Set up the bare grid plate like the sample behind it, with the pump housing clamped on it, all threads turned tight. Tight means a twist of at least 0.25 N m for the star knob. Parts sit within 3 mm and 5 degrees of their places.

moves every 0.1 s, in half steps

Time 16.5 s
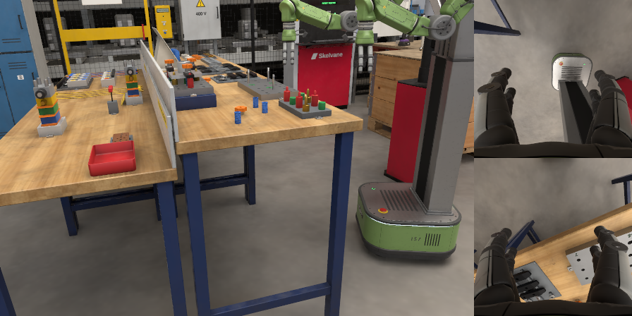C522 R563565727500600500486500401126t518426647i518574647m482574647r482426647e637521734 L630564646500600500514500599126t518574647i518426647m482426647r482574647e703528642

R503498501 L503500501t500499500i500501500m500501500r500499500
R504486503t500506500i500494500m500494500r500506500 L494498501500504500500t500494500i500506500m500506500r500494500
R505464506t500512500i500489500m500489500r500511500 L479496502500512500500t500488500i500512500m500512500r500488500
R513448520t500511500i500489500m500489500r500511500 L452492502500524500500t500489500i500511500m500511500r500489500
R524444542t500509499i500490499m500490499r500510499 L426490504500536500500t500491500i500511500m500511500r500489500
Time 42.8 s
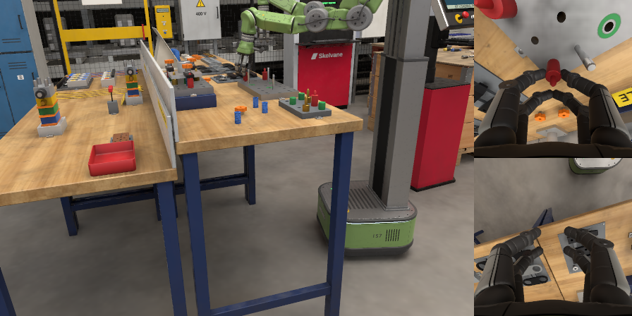C522 R536544799500600500501500400036t518474646i518526647m482526647r482474647e602508768 L503574706481598507464500407018t518517646i518483646m482494642r482506642e588517672

L503506496t500492497i500512496m500505498r500494498
L504508498t500501500i500501500m500501500r500499500
L504506498i500499500m500499500r500501500
Lt500501500i500498500m500498500r500501500
Lt500501500i500498500m500498500r500502500
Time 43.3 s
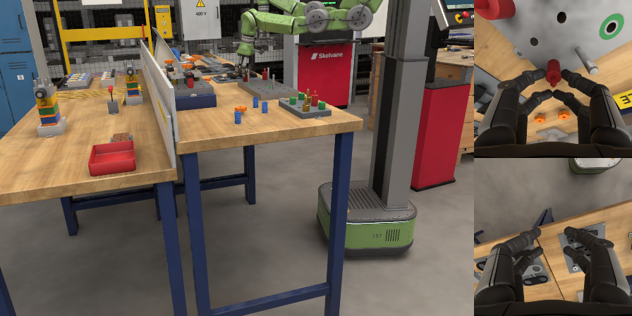C522 R536544799500600500501500400036t518474646i518526647m482526647r482474647e602508768 L504575706481598507464500407023t518519647i518481647m482492643r482508643e588517672

Lt500502500i500498500m500498500r500503500
Lt500505500i500496500m500490502r500510502
Lt500504500m500488503r500512503
Lt500502500m500489503r500511503
Lm500493502r500507502
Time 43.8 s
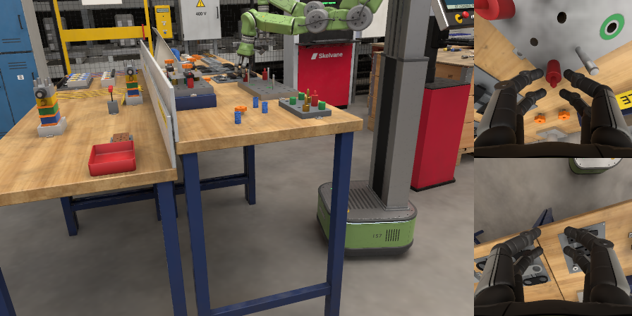C522 R536544799500600500501500400036t518474646i518526647m482526647r482474647e602508768 L504576706481598507464500407031t518524647i518477647m482480646r482520646e588517672

Lm500496501r500504501
L501484497
L501460497m500498500
L505436493t500499500m500499500
L511424481500498500500
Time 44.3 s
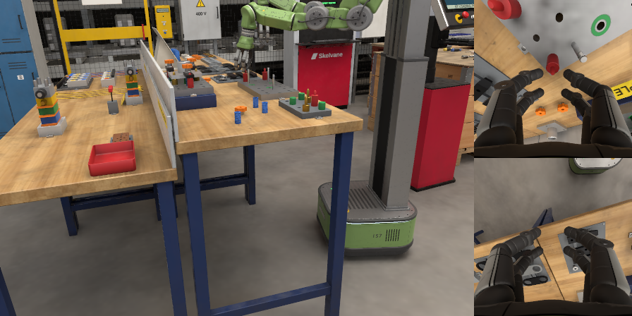C522 R536544799500600500501500400036t518474646i518526647m482526647r482474647e602508768 L504566705480598507464500407031t518523647i518477647m482477646r482523646e588515672

L524436454500496500500
L539466417499492498500
L550492391499490498500
L554500378499490498500
L554504378499490498500
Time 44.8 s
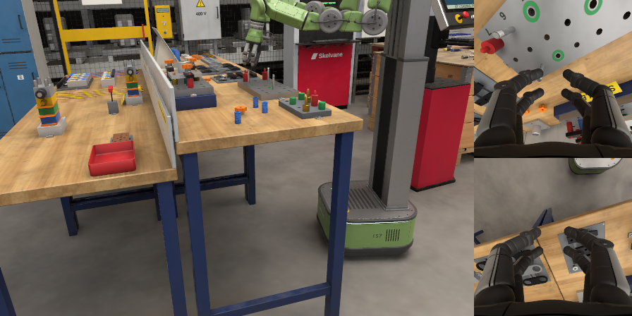C522 R536544799500600500501500400036t518474646i518526647m482526647r482474647e602508768 L515560681480598506471500404030t518523647i518477647m482477646r482523646e599517661

L555506380499490498500
L555506380499490498500
L555504380499490498500
L557504379499490498500
L556504377499490498500
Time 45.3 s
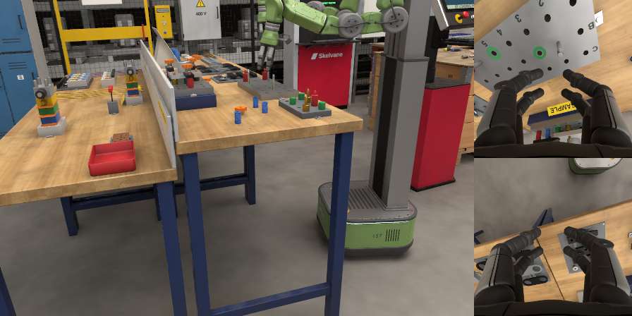C522 R536544799500600500501500400036t518474646i518526647m482526647r482474647e601508768 L529561650479598504479500402030t518523647i518477647m482477646r482523646e614522649

L556506377499490498500
L555506380499490498500
L555504380500488500500
L555504380500488500500
L555504380499490498500
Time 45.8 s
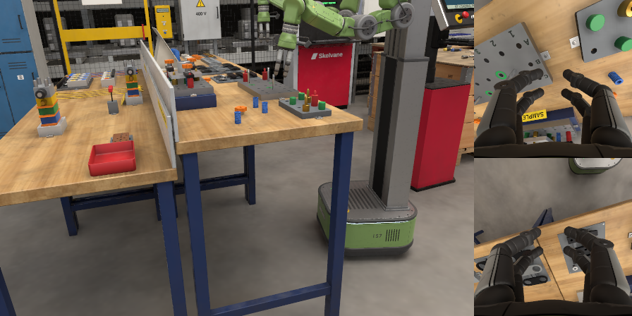C522 R536544799500600500501500400036t518474646i518526647m482526647r482474647e601508768 L543562618479598503489501401030t518523647i518477647m482477646r482523646e625524642

L557504379497490499500
L555504380498490501500
L556504381497490499500
L554504382499490498500
L554506385500488500500
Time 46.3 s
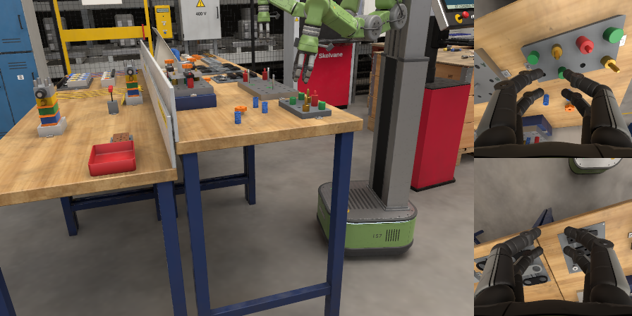C522 R536544799500600500501500400036t518474646i518526647m482526647r482474647e601508768 L558563586479598501498501400030t518523647i518477647m482477646r482523646e627525634

L544506406498490501500
L529508442
L515508472497498499500
L508506489
L505502493
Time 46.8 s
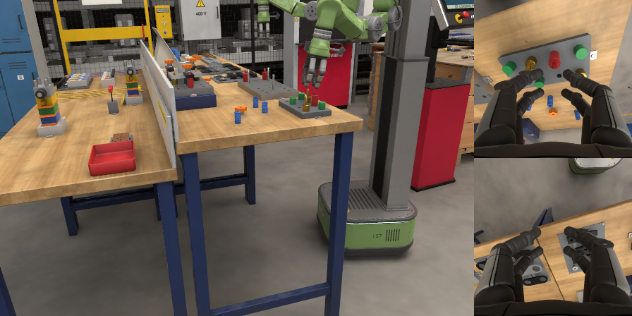C522 R536544799500600500501500400036t518474646i518526647m482526647r482474647e601508768 L563565575479598500502500400030t518523647i518477647m482477646r482523646e627525629

hold
L503500496
hold
hold
L503500501
hold
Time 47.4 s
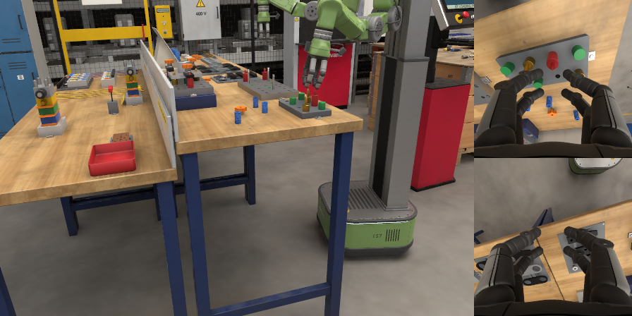C522 R536544799500600500501500400036t518474646i518526647m482526647r482474647e601508768 L563566574479598500502500400030t518523647i518477647m482477646r482523646e627526629

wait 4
L501500502
hold
hold
hold
L499512503
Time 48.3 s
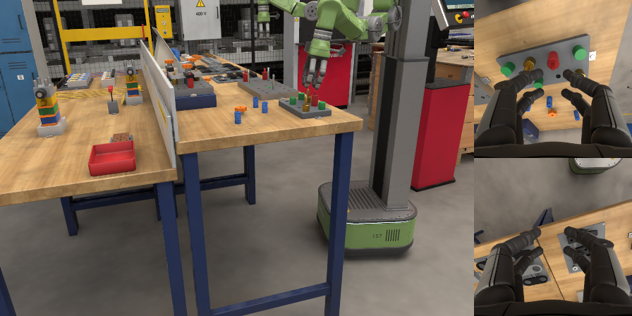C522 R536544799500600500501500400036t518474646i518526647m482526647r482474647e601508768 L563566574479598500502500400030t518523647i518477647m482477646r482523646e627526629

L497526504500498500500
L499532503
L503534501t500497500i500503500m500502500r500498500
L504532500t500492500i500509500m500508500r500492500
L502528499t500496500i500503500m500503500r500497500
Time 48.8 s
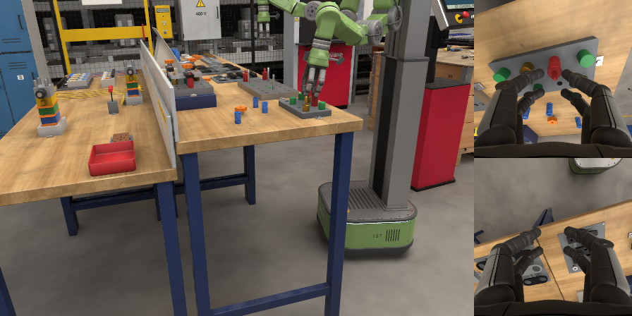C522 R536544799500600500501500400036t518474646i518526647m482526647r482474647e601508768 L563574575479598500502500400024t518520647i518480647m482479646r482520646e627530630

L502516499t500496498i500507497m500506498r500494498
L503506501t500492496i500514494m500512495r500488495
Lt500486493i500521490m500520491r500481491
Lt500487494i500520491m500515493
Lt500485494i500522491m500510496r500489496
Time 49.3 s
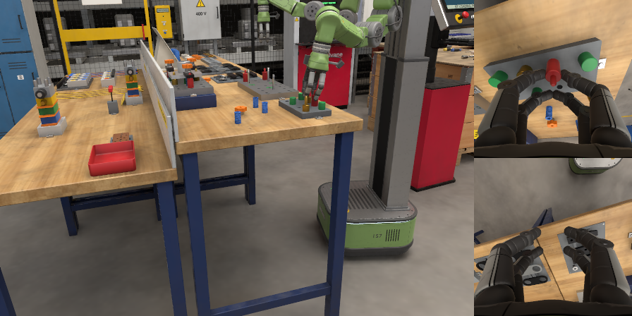C522 R536544799500600500501500400036t518474646i518526647m482526647r482474647e601508768 L563577575479598499502500400018t518517645i518483645m482494641r482506641e627531630

Lr500491497
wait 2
L501476502
L501450502e492484493
L497424508500498500500e489480492
L494414519502492499500e486480494
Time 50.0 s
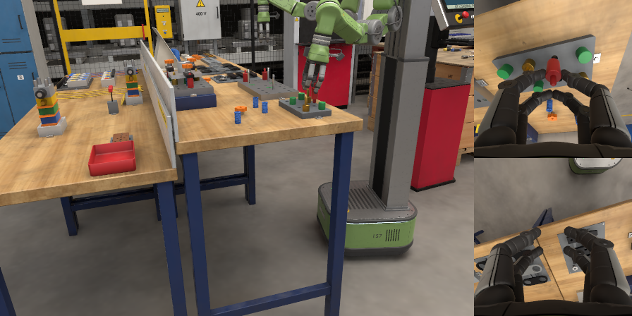C522 R536544799500600500501500400036t518474646i518526647m482526647r482474647e601508768 L562568575479598499503500400018t518517645i518483646m482494642r482505642e627528629

L482426543502480499500e486486507
L470450569501470497500e489494523
L461474592501460497500e490502534
Re498498501 L455488606501454497500e490508537
L454496611502452499500e491504539
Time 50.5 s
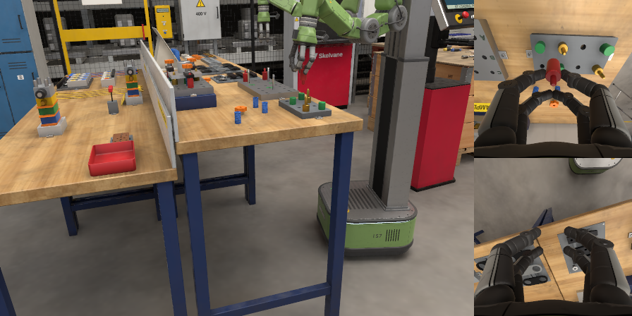C522 R536544799500600500501500400036t518474646i518526647m482526647r482474647e601508768 L554556594482598493533500405018t518517645i518483646m482494642r482506642e624528636

L455496610502452499500e487498536
L455496610502450499500e481494530
L457498610501450502500e477496530
L460504601499454503500e476500528
L466518592501460502500e477500525
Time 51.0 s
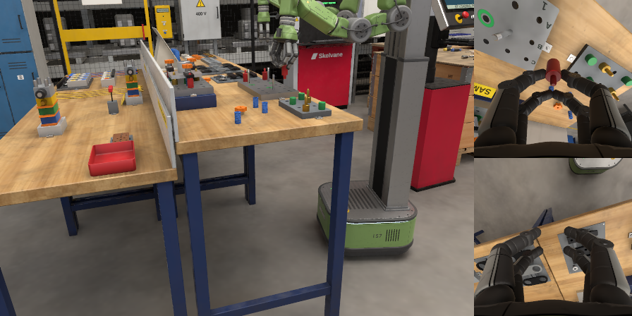C522 R536544799500600500501500400036t518474646i518526647m482526647r482474647e602508768 L541556623486598485570499429018t518517645i518483646m482494642r482506642e619527644

L476540566501472502500e489506519
L487556540501482502500
L497550515501492502500
L501532502
L502518499
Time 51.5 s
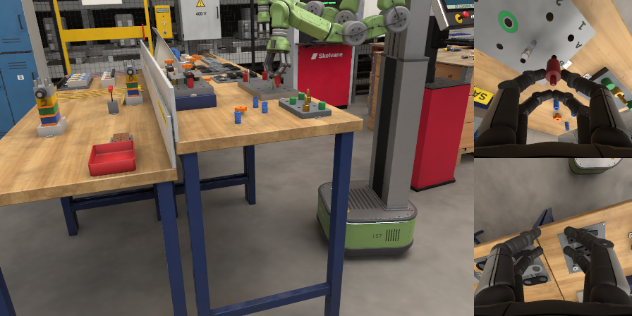C522 R536544799500600500501500400036t518474646i518526647m482526647r482474647e602508768 L537568633488598483580500440018t518517645i518483646m482494642r482505642e619530648

L502510499
L502504499
L502502499
R502498499
L504500498
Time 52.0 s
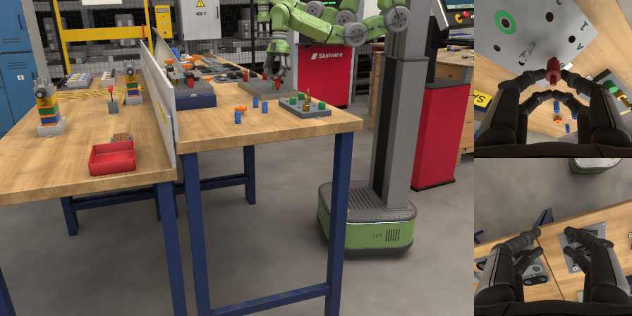C522 R536544799500600500501500400036t518474646i518526647m482526647r482474647e602508768 L537570633488598483580500440018t518517645i518483646m482494642r482505642e619531648

hold
hold
hold
L502500499
L502504499
L502506499
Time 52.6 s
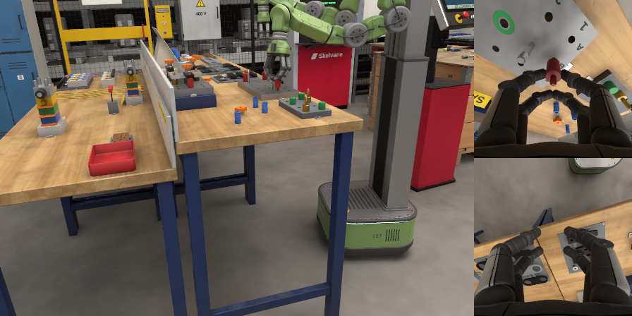C522 R536544799500600500501500400036t518474646i518526647m482526647r482474647e601508768 L537570633488598483580500440018t518517645i518483646m482494642r482505642e619532648

L502508499
L504508498
L504508498
L502510499
L502510499
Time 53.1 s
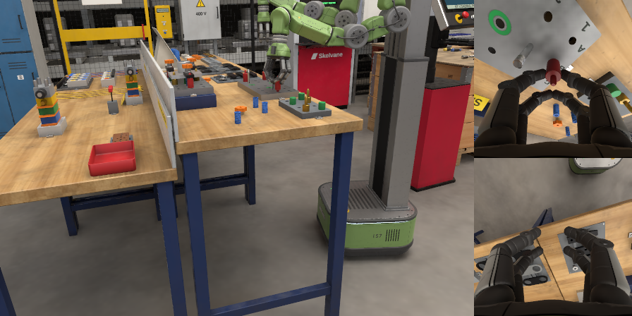C522 R536544799500600500501500400036t518474646i518526647m482526647r482474647e601508768 L537573633488598483580500440018t518517645i518483646m482494642r482505642e620533648

L502510499t500492497i500511496m500505498r500496498
L502508499t500499500i500501500m500501500r500499500
L503506501t500501500i500499500m500499500r500501500
Lt500502500i500499500m500498500r500501500
Li500498500m500498500r500502500
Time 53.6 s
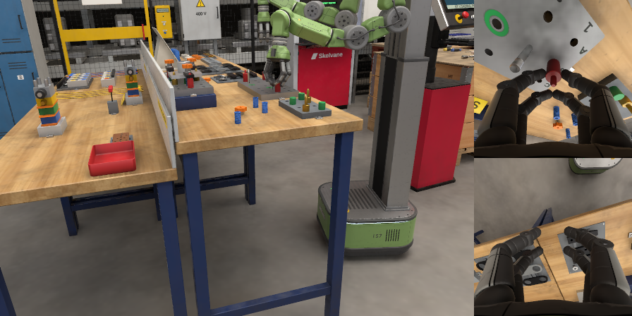C522 R536544799500600500501500400036t518474646i518526647m482526647r482474647e601508768 L537575633488598483580500440023t518520646i518481646m482492642r482507642e620534648

L502500499t500502500i500498500m500497500r500503500
Lt500503500i500497500m500497500r500503500
Li500498500m500496501r500504501
Lt500501500i500498500m500491503r500509503
Lm500490503r500511503
Lt500501501m500491503r500509503
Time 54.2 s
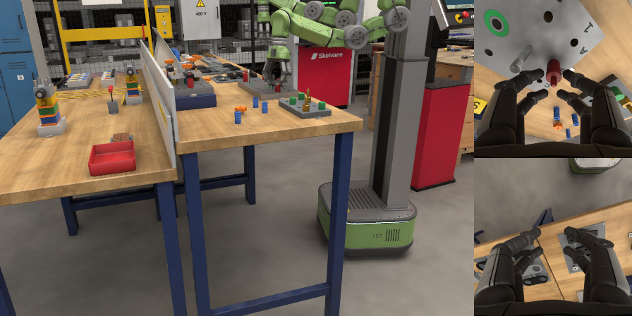C522 R536544799500600500501500400036t518474646i518526647m482526647r482474647e601508768 L537575633488598483580500440029t518522646i518478646m482483645r482517645e620534648

L504488498i500499501r500506502
L502466499t500501500i500499500m500497501
L503450492t500499500
L504442482
L510458454500498500500
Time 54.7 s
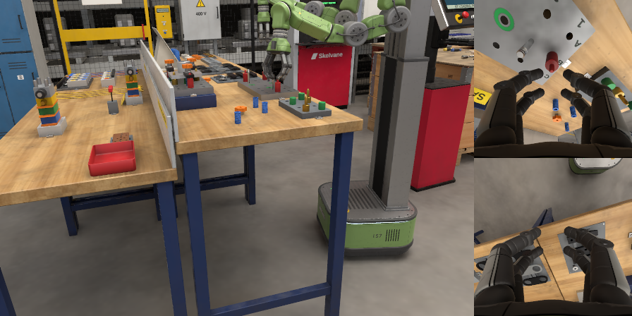C522 R536544799500600500501500400036t518474646i518526647m482526647r482474647e601508768 L538566631487598483580500440030t518523647i518477646m482478646r482522647e619530647

L517486419
L521508395t500501500
L521514388
L521512388
L521514388
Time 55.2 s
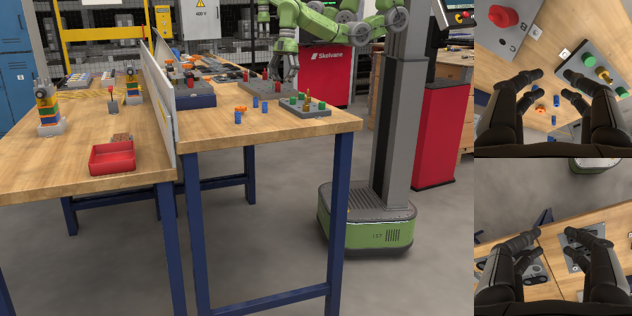C522 R536544799500600500501500400036t518474646i518526647m482526647r482474647e601508768 L542567605488598484580500441031t518523647i518477646m482478646r482522647e619531640

L521514392
L521512397
L516510418
L509510448
L505506475
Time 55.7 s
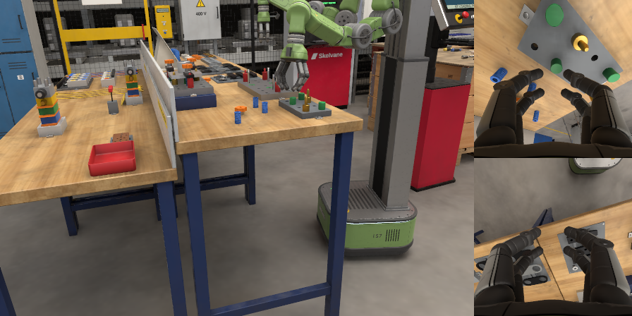C522 R536543799500600500501500400036t518474646i518526647m482526647r482474647e601508768 L546570582488598484580500441031t518523647i518477646m482478646r482522647e617532631

L505504488
L504500494
L503500496
L503500496
hold
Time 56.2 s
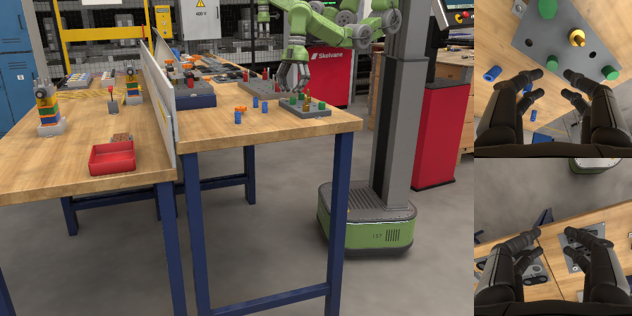C522 R536544799500600500501500400036t518474646i518526647m482526647r482474647e601508768 L547571580488598483581500441031t518523647i518477646m482478646r482522647e617532630

hold
hold
L500516500
L498534501t500497500i500502500m500502500r500497500
L498540501t500491500i500508500m500508500r500492500
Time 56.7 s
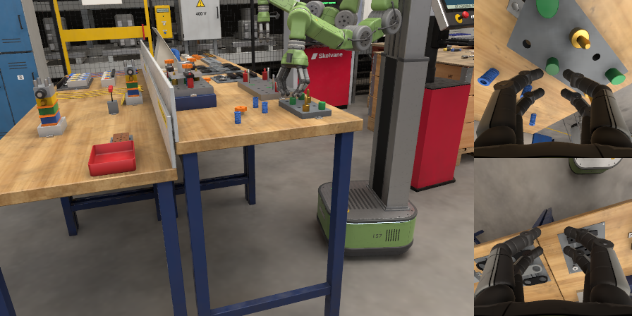C522 R536544799500600500501500400036t518474646i518526647m482526647r482474647e601508768 L547576580488598483581500441028t518522647i518478646m482478646r482521647e617534630

L500536500t500489500i500511500m500511500r500490500
L502522499t500497499i500504499m500504499r500496499
Lt500493496i500510496m500508496r500491496e500518500
Lt500487494i500519492m500515493r500484493
Lt500485493i500522490m500517491r500482491
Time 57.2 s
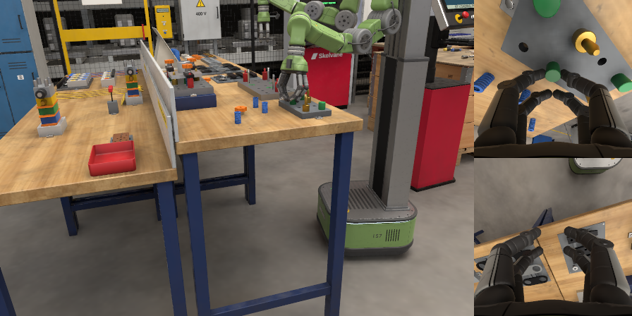C522 R536544799500600500501500400036t518474646i518526647m482526647r482474647e601508768 L546580580488598483580500441018t518517646i518482646m482493642r482506642e617537631

Lm500512495r500488494
Lt500484493i500523490m500511495r500489494
Lt500484494i500523491r500489495
hold
L503496501
L503476501
L501452502
L500428509
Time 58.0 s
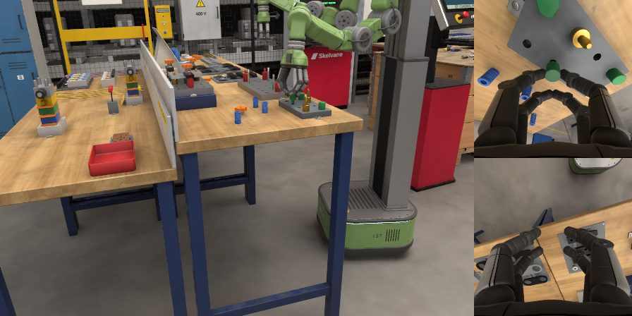C522 R536544799500600500501500400036t518474646i518526647m482526647r482474647e601508768 L546573580488598483581500441018t518516646i518482646m482494642r482505642e617535631

L500416522e489468501
L498426548500498500500e493476513
L494448577500496500500
L492472603500496500500
L491486619502496499500
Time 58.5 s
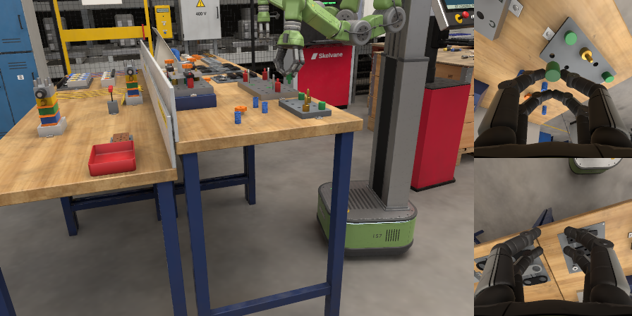C522 R536544799500600500501500400036t518474646i518526647m482526647r482474647e602508768 L545559599488598482582500443018t518516646i518482646m482494642r482505642e617529636

L489494627502496499500
L489496627502496499500
L490496626503496501500e505494536
L490496626503496501500e497498533
L490496626502494499500e490494534
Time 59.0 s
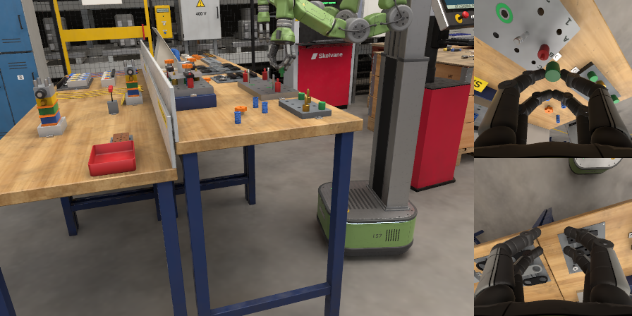C522 R536544799500600500501500400036t518474646i518526647m482526647r482474647e601508768 L541558632488598482584500446018t518516646i518482646m482494642r482505642e620527647

L490494626e484492535
L489494627503496501500e480490535
L489496627503496501500
L490496626502496499500
L490498622502496499500
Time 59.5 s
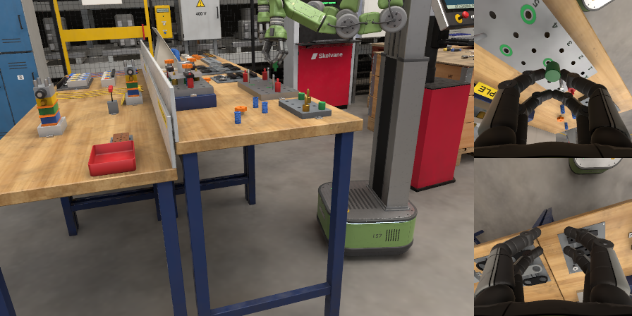C522 R536544799500600500501500400036t518474646i518526647m482526647r482474647e602507768 L538557666490598481586499450018t518516646i518482646m482494642r482505642e615523657

L491508610503496501500
L494526593503496501500
L498548562
L499564534
L499556512501500502500
